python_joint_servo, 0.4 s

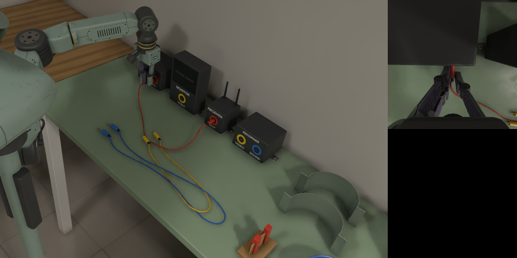R joints -40 99 82 83 84 95 153, 817 -25 53, 8 -2 -100, -29 -96 0, 11. Torso joints 580. Base. Camera -264 -653 915, 71 27 -65, 45 -89 12
arm.servo_j([-0.702, 1.723, 1.432, 1.454, 1.473, 1.654, 2.665])
arm.gripper.move(0.011)
torso.move(0.580)
base.move(0.000, 0.000, 0.000)

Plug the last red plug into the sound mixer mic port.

arm.servo_j([-0.680, 1.721, 1.434, 1.413, 1.485, 1.637, 2.683])
arm.gripper.move(0.000)
